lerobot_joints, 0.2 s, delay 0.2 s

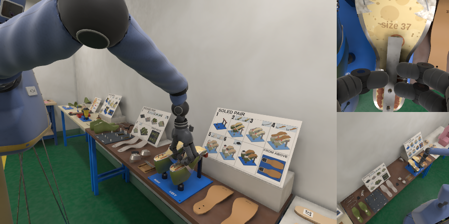R joints 109 48 -124 101 -62 4 -150, 806 -355 156, 13 5 -99, 38 -93 0, 8, tips 0 -17 158, 15 14 160, -15 13 160. Torso joints 743. Base. Camera 464 -1005 537, 36 91 -19, 93 -37 3
{"j1.pos": 109.2, "j2.pos": 48.3, "j3.pos": -123.6, "j4.pos": 101.4, "j5.pos": -62.2, "j6.pos": 4.4, "j7.pos": -150.3, "grip.pos": 5, "thumb_x.pos": 0.0, "thumb_y.pos": -17.2, "thumb_z.pos": 158.4, "index_x.pos": 15.2, "index_y.pos": 13.6, "index_z.pos": 159.9, "middle_x.pos": -15.2, "middle_y.pos": 12.6, "middle_z.pos": 159.7, "t1.pos": 743.3, "forward.pos": 0.0, "left.pos": 0.0, "turn_left.pos": 0.0}

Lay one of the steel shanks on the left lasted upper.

{"j1.pos": 108.3, "j2.pos": 48.1, "j3.pos": -123.6, "j4.pos": 101.0, "j5.pos": -61.5, "j6.pos": 3.8, "j7.pos": -150.5, "grip.pos": 0, "thumb_x.pos": 0.0, "thumb_y.pos": -14.8, "thumb_z.pos": 157.4, "index_x.pos": 15.2, "index_y.pos": 12.4, "index_z.pos": 159.4, "middle_x.pos": -15.2, "middle_y.pos": 10.4, "middle_z.pos": 158.9, "t1.pos": 743.3, "forward.pos": 0.0, "left.pos": 0.0, "turn_left.pos": 0.0}
